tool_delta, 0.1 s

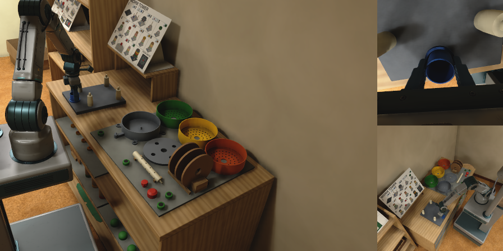R -483 897 1468, 0 100 1, 48 1 -88, 43. Camera 942, 6 57 82, 99 -11 0

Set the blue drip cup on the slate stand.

R501501498500500500517
